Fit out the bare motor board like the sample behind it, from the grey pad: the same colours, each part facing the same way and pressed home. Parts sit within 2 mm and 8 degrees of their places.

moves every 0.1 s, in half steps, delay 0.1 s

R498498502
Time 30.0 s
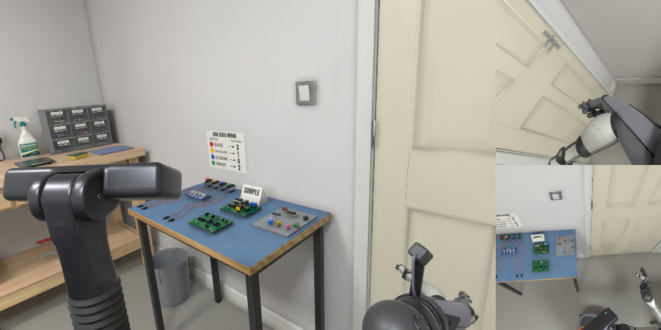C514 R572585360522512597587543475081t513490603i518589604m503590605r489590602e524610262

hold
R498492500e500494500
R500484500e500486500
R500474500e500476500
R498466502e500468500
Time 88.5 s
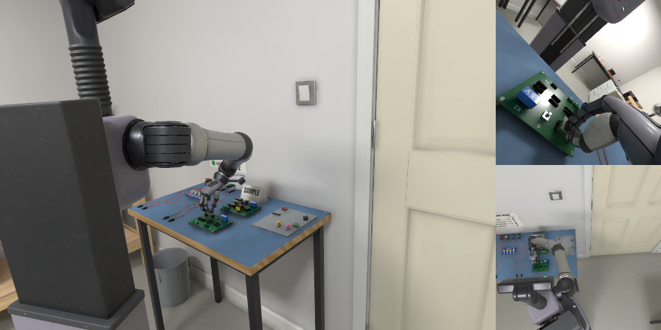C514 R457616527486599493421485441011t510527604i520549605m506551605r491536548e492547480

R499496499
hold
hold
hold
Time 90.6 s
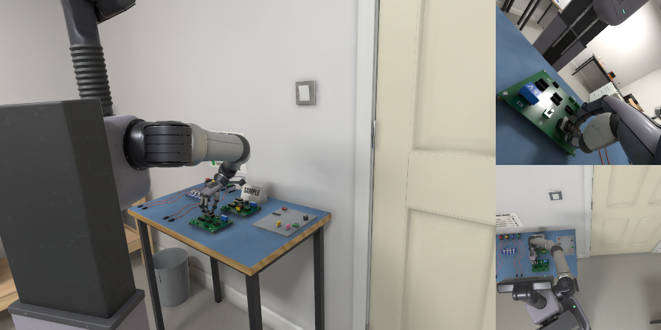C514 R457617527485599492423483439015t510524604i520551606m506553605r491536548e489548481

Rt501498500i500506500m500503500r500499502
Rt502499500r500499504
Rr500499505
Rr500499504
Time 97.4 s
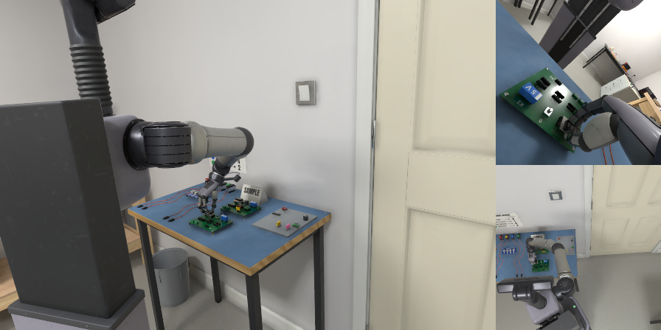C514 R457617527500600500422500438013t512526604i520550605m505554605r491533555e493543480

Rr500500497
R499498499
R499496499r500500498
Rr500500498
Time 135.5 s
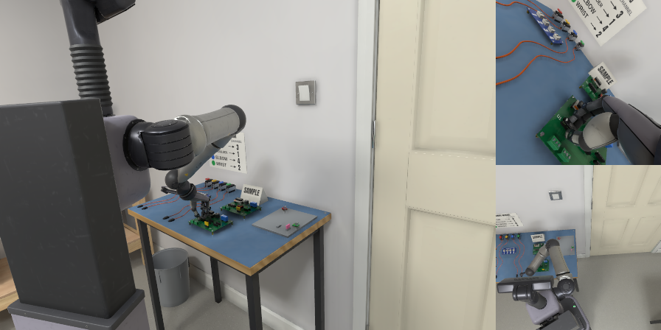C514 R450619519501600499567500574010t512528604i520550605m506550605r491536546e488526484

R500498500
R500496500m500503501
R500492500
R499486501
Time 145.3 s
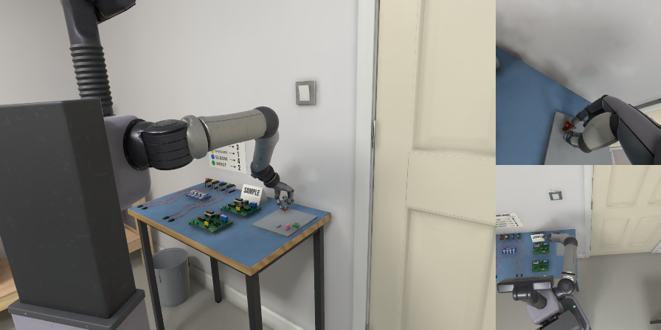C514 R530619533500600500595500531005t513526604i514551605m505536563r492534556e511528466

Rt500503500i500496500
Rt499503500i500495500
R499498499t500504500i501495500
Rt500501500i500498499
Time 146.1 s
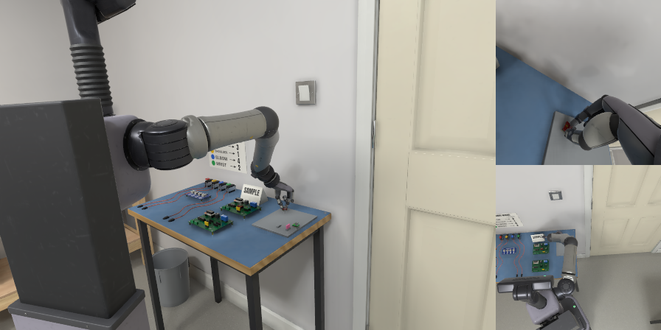C514 R530619533500600500595500531000t513529604i514546605m505536560r492534554e511528466

Ri501492498m500500497r500500498
Rr500500498
Rm500500497r500500498
hold
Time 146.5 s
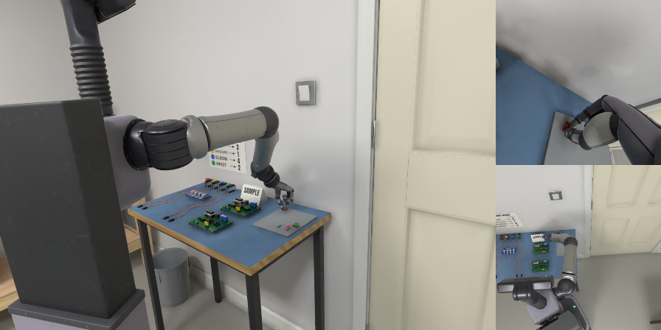C514 R530619533500600500595500531000t513529604i514546605m506536557r492534552e511528466

R499492499m500500497r500500498
R499482499e506496495
R499470499e509490489
R496462498m500501498r500501498
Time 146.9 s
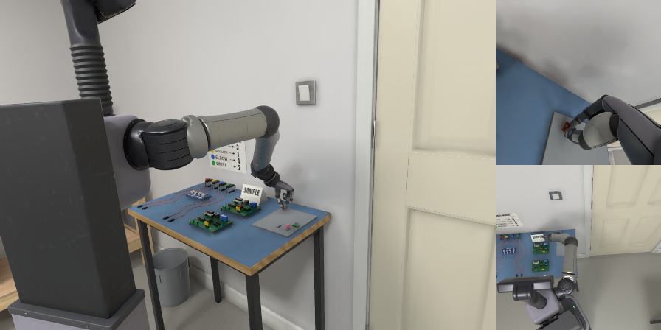C514 R530617533500600500595500531000t513529604i514546606m506537554r492534549e511527465

R486462497501498499500
R472464493501496499500
R444474484499490499500
R417486476499486499500r500501499
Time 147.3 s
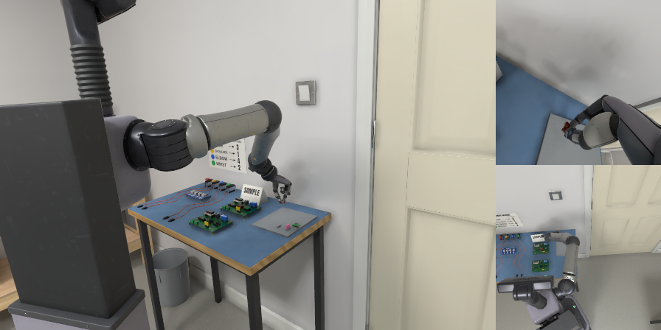C514 R527611532500600500594500533000t513529604i514546606m506538553r492535548e513524463

R393494468499482499500
R378496463501478499500
R370498463501476499500e493486507
R367498460501476499500e487492515
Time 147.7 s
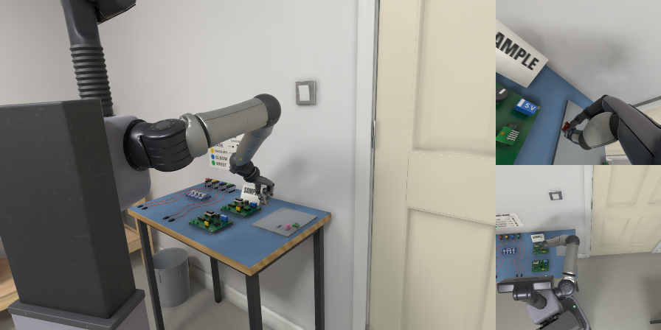C514 R508610526501600500590499544000t513529604i514546606m506538553r492536547e512519462

R367500460501476499500e478496526
R367500460499476499500e471498536
R367500463499476499500
R370500463500476500500
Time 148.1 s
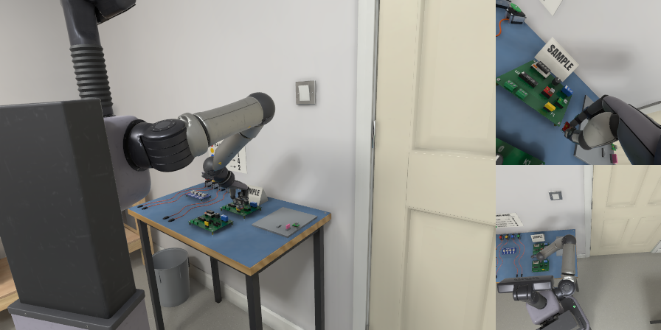C514 R485610519503600501582497557000t513529604i514546606m506538553r492536547e509518466

R379500465501478499500
R393502468501480499500
R420506476500486500500
R447508484500492500500
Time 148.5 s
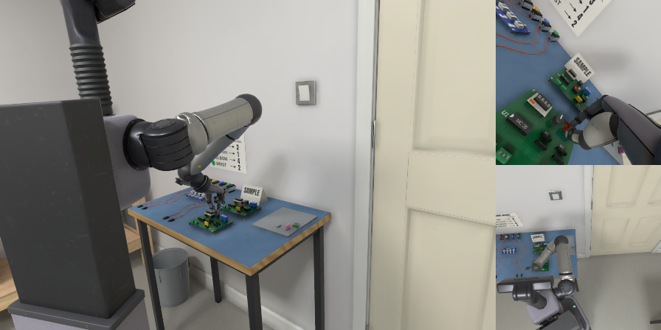C514 R462611513503600502573496568000t513529604i514546606m506538553r492536547e498519477

R472510491500496500500
R489508497500498500500
R497506500
hold
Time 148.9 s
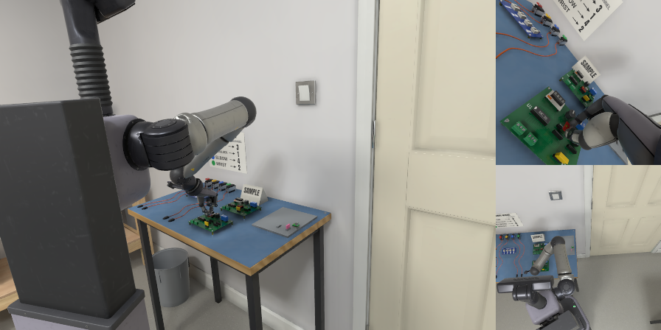C514 R459612512503600502572496569000t513529604i514546606m506538553r492536547e496521479

hold
hold
R497504500
R499508501
R499512501
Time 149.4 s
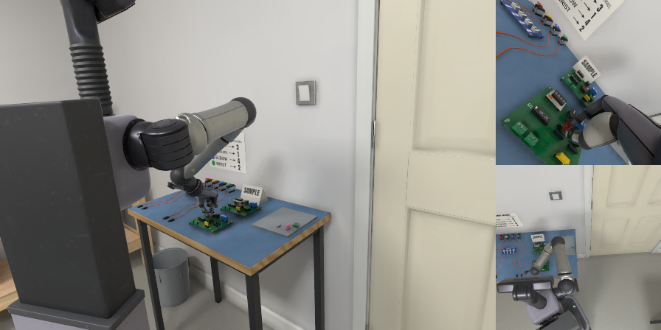C514 R459613512503600502572496570000t513529604i514546606m506538553r492536547e496521479

R499510501
R497510500
R497510500
R499512499
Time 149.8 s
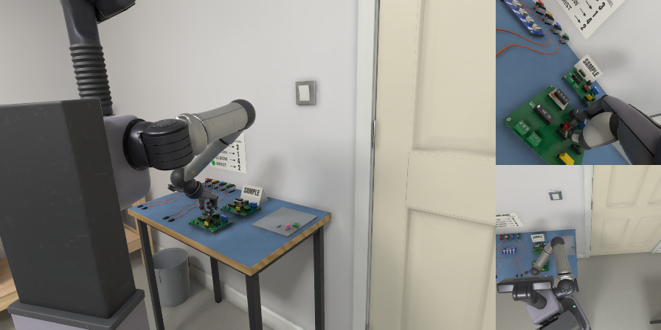C514 R459615513503600502572496569000t513529604i514546606m506538553r492536547e495523479

R499512499e503514500
R499512499
R499514499
hold
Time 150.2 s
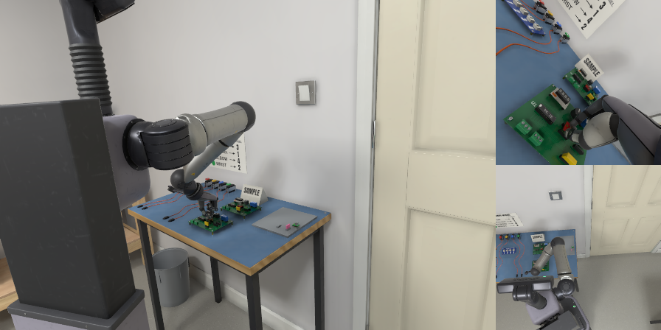C514 R459616513503600503572496569000t513529604i514546606m506538553r492536547e495524479

hold
hold
R500514497
R500516497
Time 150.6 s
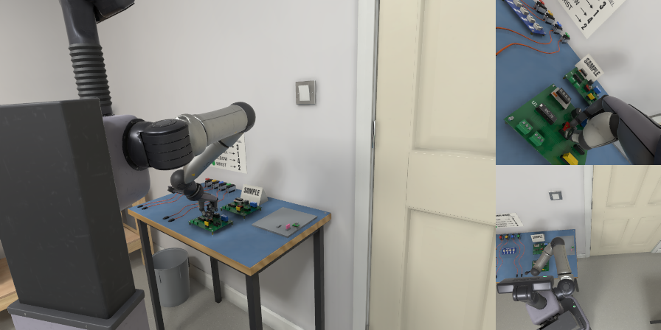C514 R459617513503600503572496570000t513529604i514546606m506538553r492536547e495525480

R500518497
R500516500
hold
hold
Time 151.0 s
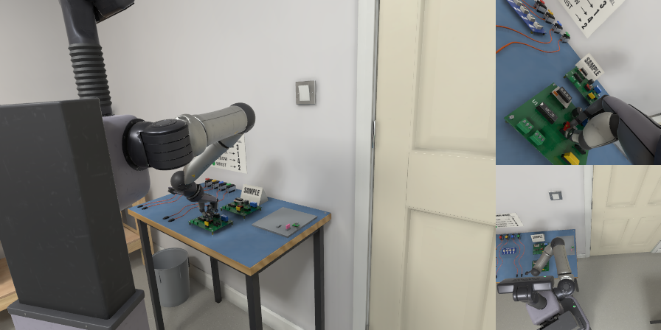C514 R459617513503600503572496569000t513529604i514546605m506538553r492536547e495525480

R499506499497500500500
R499498499
R499494499
R499492499
hold
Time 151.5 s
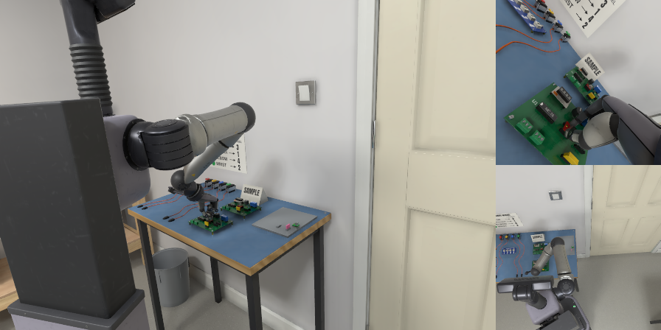C514 R459617513503600502572497569000t513529604i514546606m506538553r492536547e495525480

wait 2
R497498500
Rt501507498i501494498
Rt500502499i500498499
R499498499t500499500i500501500
Rt500498500i500502500
Rt500497500i499503500
Rt500496500i499504500
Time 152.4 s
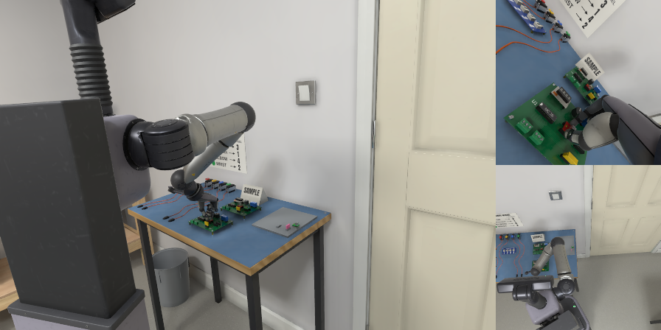C514 R459617512503600502572496569003t513528604i513548606m506538553r492536547e495524480

Rt500497500i499505500m500499504r500499504
Rt500499500r500498505
Rm500499507r500498506
Rr500499505
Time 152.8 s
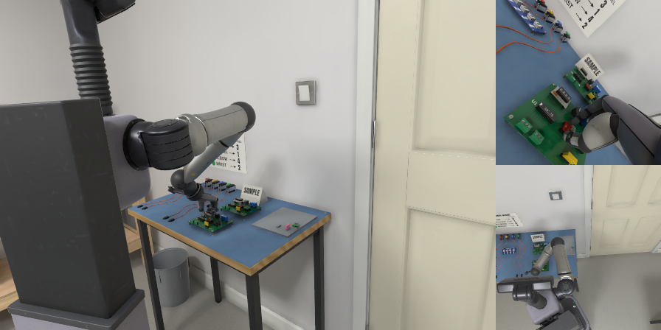C514 R459617512503600502572497569008t513524604i513553606m506537555r492535550e495524480

Rt500498500i500502500m500501503
R499492501m500500502r500500502
R499484501
R497480500m499500502
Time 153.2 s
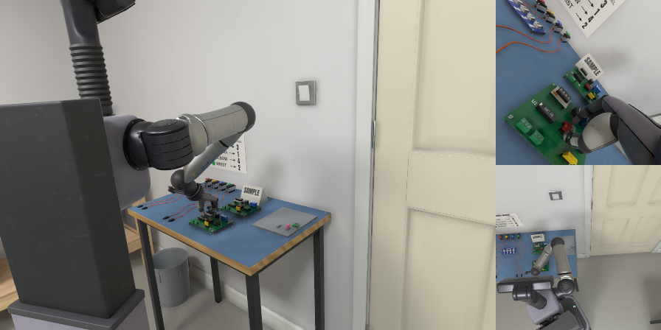C514 R459616512503600502572497569010t513523604i513555606m506537560r492534555e495524479

R500480497
R511478495
R529476492500498500500m500500501
R557482488500496500500
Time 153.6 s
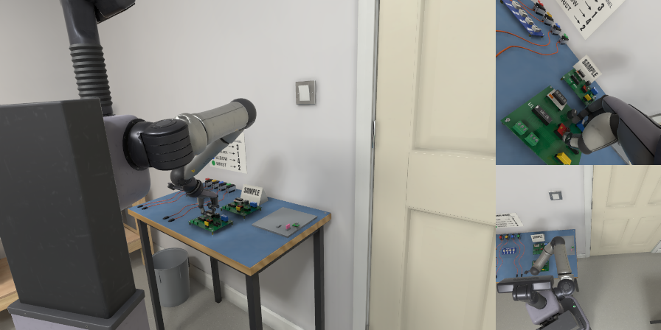C514 R460613512503600502572497570011t513523604i513556606m505536562r492534555e496521478

R584490482500494500500e569480436
R613496474499494501500
R630498469499494501500
R637498468499492501500
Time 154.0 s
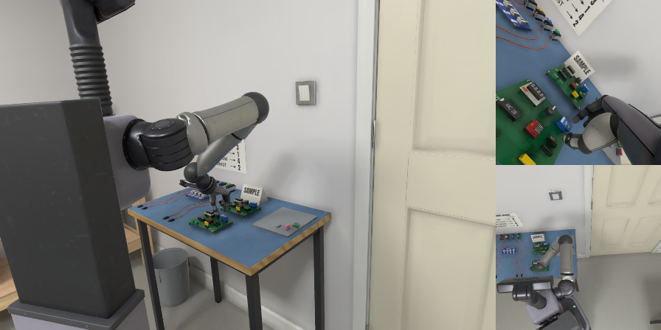C514 R473611510503600502570497572011t513523604i513556606m505536563r492534555e507518468

R638498466499492501500
R638498466499492501500e560498365
R638498466499492501500e547506366
R638498466499492501500e532510377
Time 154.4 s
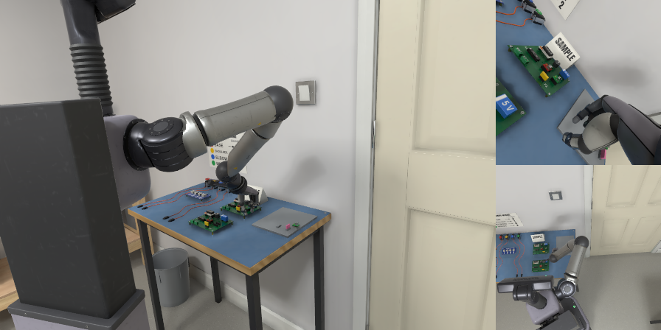C514 R502610503501600501566499575011t513523604i513556606m505536563r492534555e522515439

R637498468500492500500e519506394
R627498472500494500500e508502424
R611500475499494499500e502496452
R581500481e499494473
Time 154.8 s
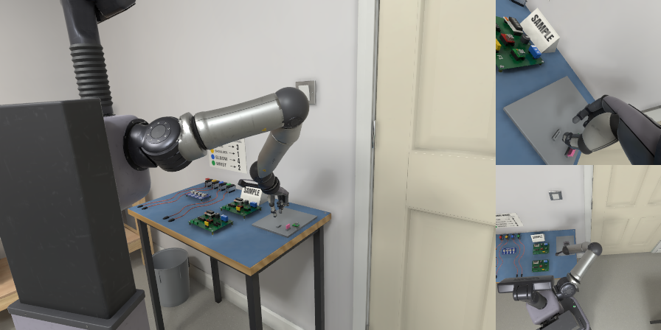C514 R524610498500600501562499578011t513523604i513556606m505536563r492534555e525516426

R554500488499498499500
R527500494
R511500498500500500500
hold
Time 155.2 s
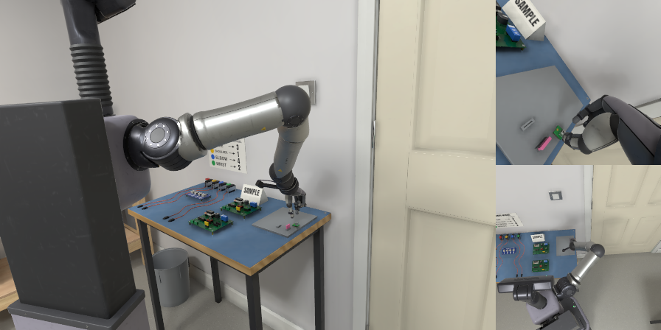C514 R536611495500600500561500580011t513523604i513556606m505536563r492534555e524515422

hold
hold
R497510500500498500500
R497520500500496500500
R497530500500494500500
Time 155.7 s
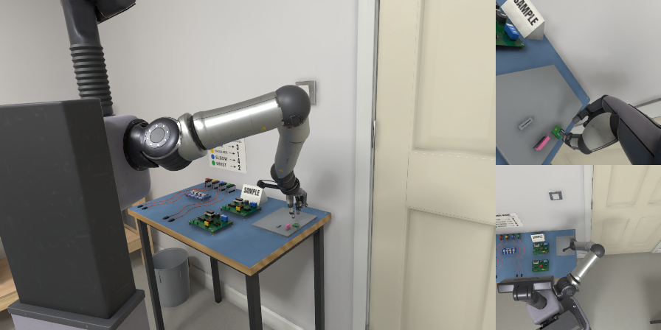C514 R536611495500600500560500580011t513523604i513556606m505536563r492534555e525515422

R500534500
R499530499
R500522500
R497512500
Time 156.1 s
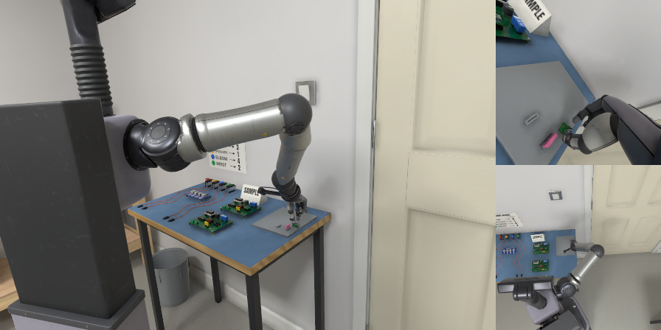C514 R536617495500600500558500581011t513523604i513556606m505536563r492534555e525520423

hold
hold
Rt500504500i501494500
Rt500505500i501493500
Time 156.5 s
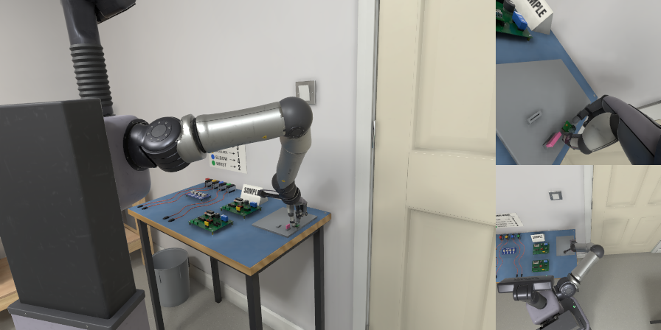C514 R536619495500600500558500581011t513523604i513555606m505536563r492534555e526521423

Ri501493499
Rt500504500i501493499
Rt500504500i500494500
Rt500504500
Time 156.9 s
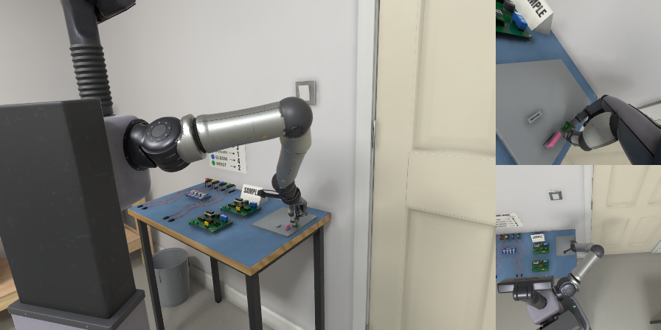C514 R536619495500600500558500581002t513527604i514548605m505536563r492534555e526521423

Rt500503499i500497499m500500499
Rt500508497i501493496m500500498r500500498
Rt501509497m500500497
Rt501513497i502490496m500500497r500500497
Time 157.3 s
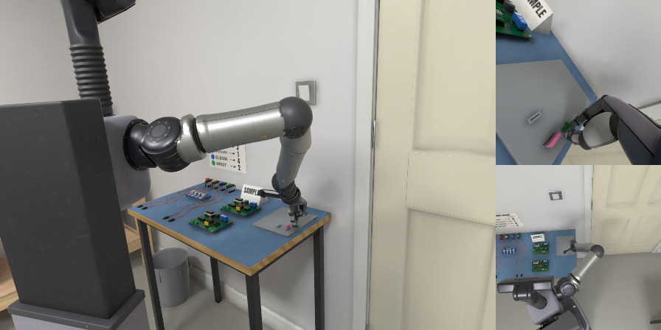C514 R536619495500600500558500581001t513528605i514546606m505536562r492534555e526521423

Rt501512497i502489497m500500497
Rt501511497m500500497r500500498
Rt501510497r500500498
Rm500500497r500500498
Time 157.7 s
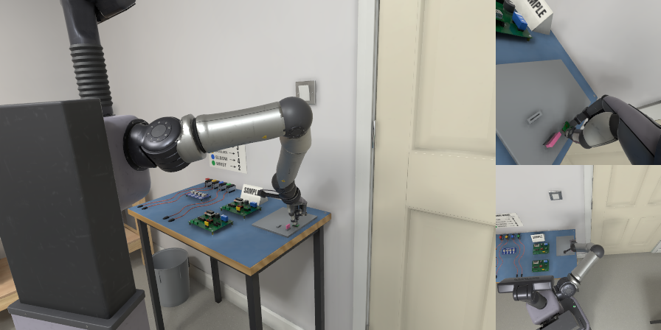C514 R536619495500600500558500581000t512530605i514546606m505537558r492534552e526521423

hold
Rm500500498r500500498
R499500501m500500498r500501498
hold
hold
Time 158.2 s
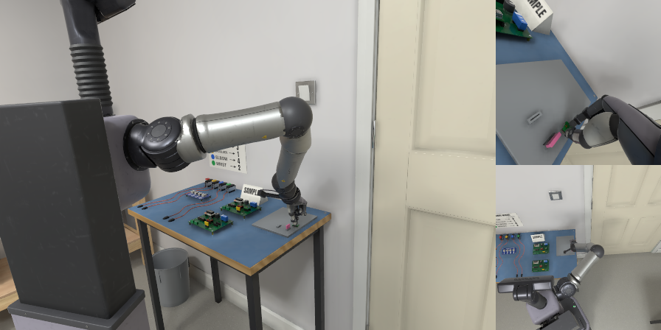C514 R536619495500600500558500581000t512530605i514546606m505537554r492534549e526521423

Rt502510497m500501499r500501499
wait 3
Rt501508498i501491497
Rt500503499i500497499
Rt500499500i500501500
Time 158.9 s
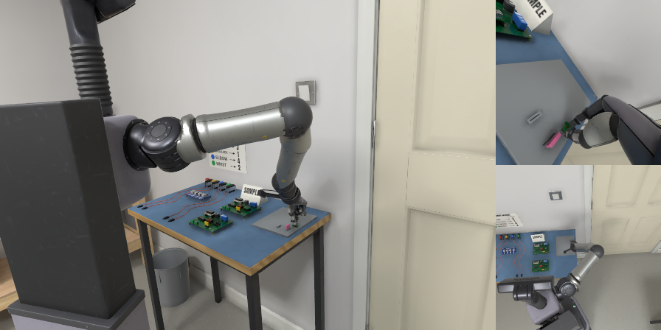C514 R536619495500600500558500581000t512529605i514546606m505538553r492536547e526521424

Rt500498500i500502500
R499500501t500497500i500504500
Rt501496500i500505500
Rt501493499i499511499m500498503r500499504
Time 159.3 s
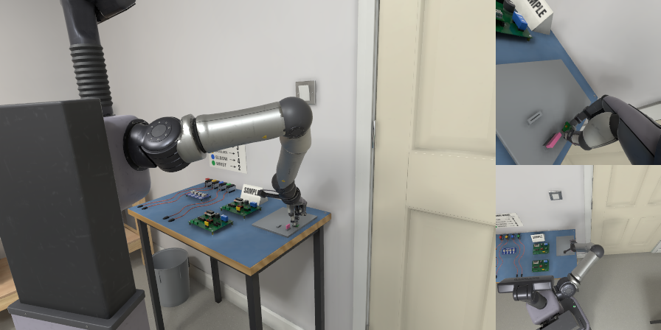C514 R536619495500600500558500581004t512526605i514549606m505538553r492536547e526521424

Rt500497499i499507499m500498504
Rm500499506r500499505
Rt500501500r500499504
Ri500499500r500499504
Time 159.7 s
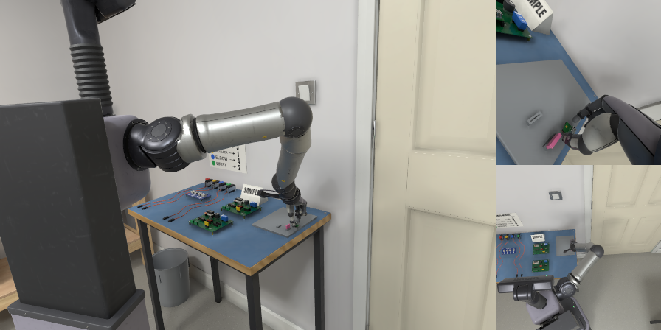C514 R536619495500600500558500581011t513522604i513557605m505536558r492534552e526521424

R497494500m500500502
R499486499m500500502
R499474499
R497466500m500500502e496478490
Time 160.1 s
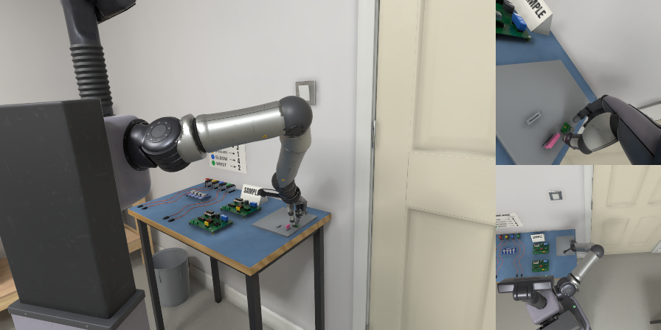C514 R536618495500600500558500581010t513523604i513556605m505536561r492533555e526520423

R496464501m500501501e495472491
R499466501m500501501e495474494
R499476501e496482498
hold
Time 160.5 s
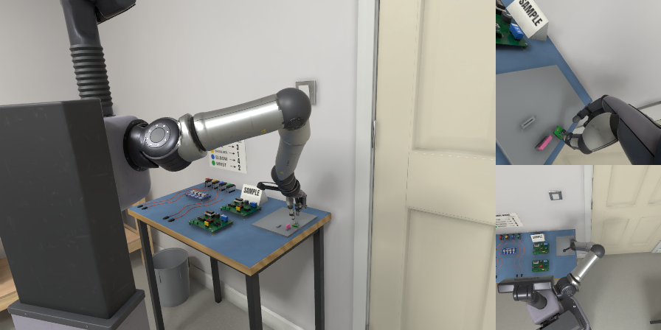C514 R536612495500600500558500581011t513523604i513556605m505536562r492533555e525516422

hold
hold
R499510499499496499500
R500522497499492499500
R499532496500492500500
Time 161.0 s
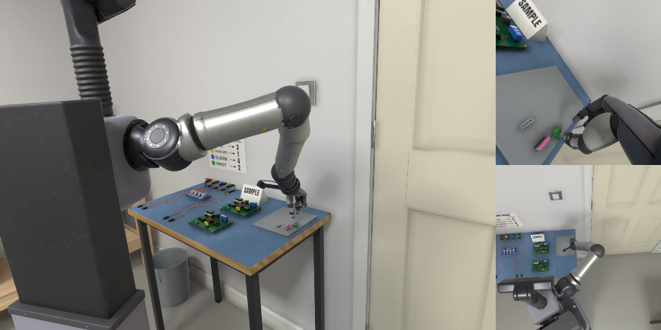C514 R536611495500600500558500582011t513523604i513556605m505537562r492533555e525515422

R500534497500494500500
R499530499
R497522500
R497512500
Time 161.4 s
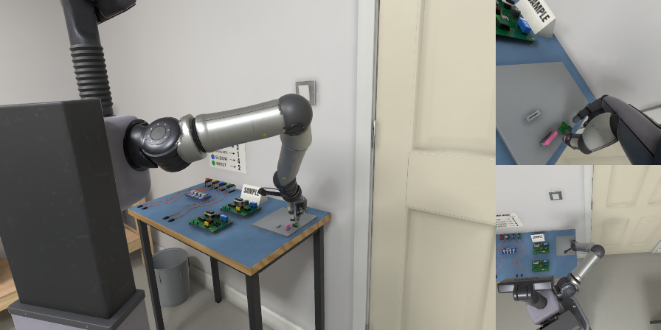C514 R536617495500600499554500584011t513523604i513556605m505537562r492533555e525520422

hold
hold
Rt500504500i500496500
hold
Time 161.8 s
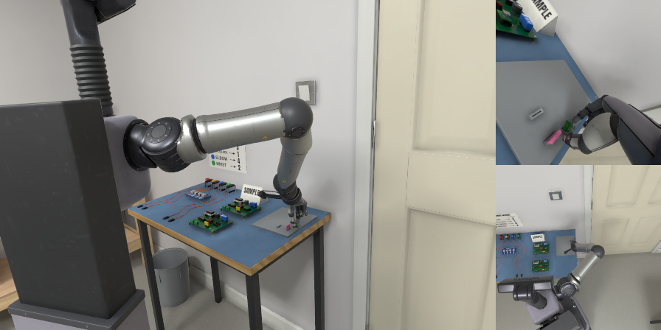C514 R536619495500600500554500584010t513523604i513556605m505537562r492533555e526521423

Rt500504500i500495500
Rt500504500i500495500
Rt500504500i500495500
Rt500504500i501495500
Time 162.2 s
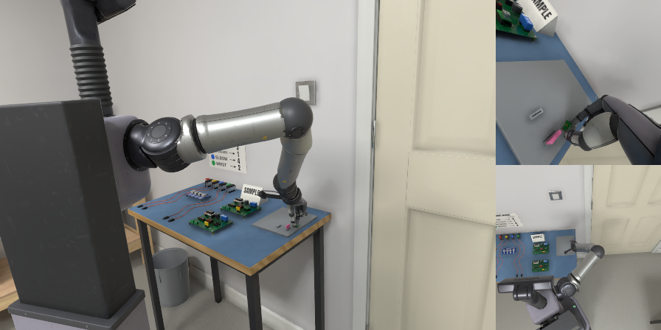C514 R536619495500600500554500584003t513528604i513550606m505537562r492533555e526521423

Rt500504500i501494500
Rt500501500i501496500
Rt500505498i501494497r500500499
Rt501510497i501491496m500500497r500500497
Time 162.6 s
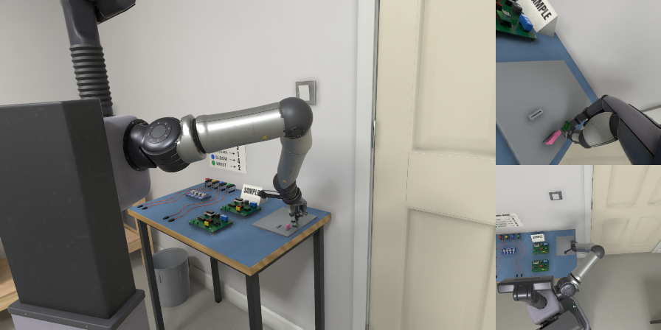C514 R536619495500600500554500584001t513529605i514547606m505537562r492533555e526521423

Rt501510496
Rt501511497i501491497
Rt501510497m500500497r500500498
Rr500500498
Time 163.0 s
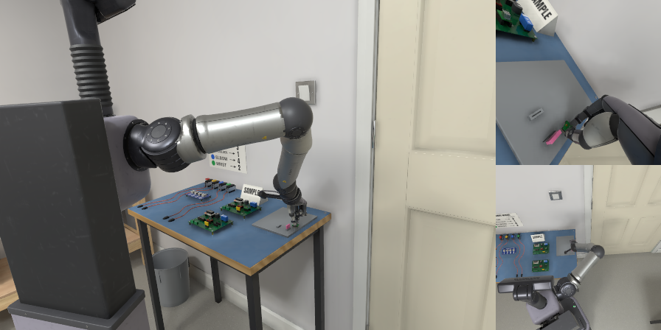C514 R536619495500600500554500584000t513530604i513547606m505537559r492533553e526521423

hold
Rm500500497r500500498
R499498501
R499492501r500500498
R499484501m500500498r500501498
